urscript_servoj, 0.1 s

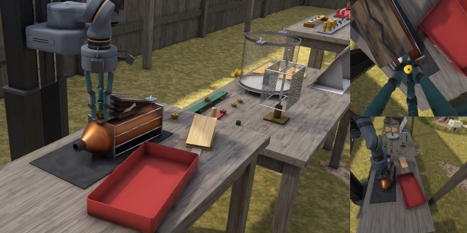R joints -12 74 39 109 -9 38 21, 382 -287 142, 0 0 -100, 100 -6 0, 25. Torso joints 839. Base. Camera 994 -1245 638, -33 85 -40, 92 39 6
servoj([-0.2051, 1.2918, 0.6731, 1.9041, -0.1644, 0.6577, 0.3681])
rq_move(204)
set_torso([0.839])
set_base([0.000, 0.000, 0.0000])

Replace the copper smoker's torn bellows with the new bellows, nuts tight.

servoj([-0.1603, 1.2398, 0.6592, 1.9377, -0.1613, 0.6357, -0.0911])
rq_move(222)
